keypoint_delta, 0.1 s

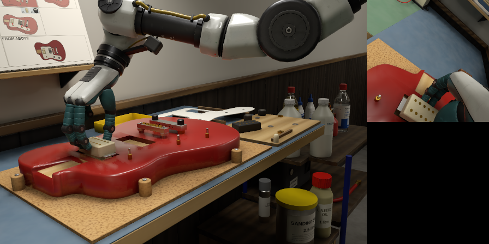R -172 181 625, 1 100 0, -67 1 -74, 33, tips 15 23 124, 23 70 126, 6 70 125, -11 42 56, -22 42 51. Base. Camera 258, -1 24 97, 100 4 0

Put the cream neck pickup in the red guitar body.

R500505500491500489510500511t502523494i499487497m500489496r500500500l500500500 B500500500
